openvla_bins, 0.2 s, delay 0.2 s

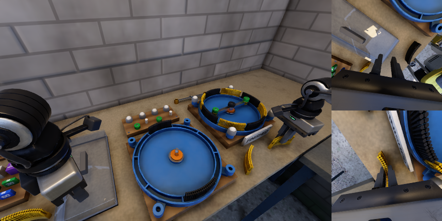R 431 104 525, 0 78 62, -25 -61 76, 8. L -190 173 310, 1 78 63, 70 45 -56, 24. Base. Camera 447, 0 -78 -63

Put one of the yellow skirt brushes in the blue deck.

128 128 128 128 128 128 1 82 132 123 128 118 120 56 128 128 128
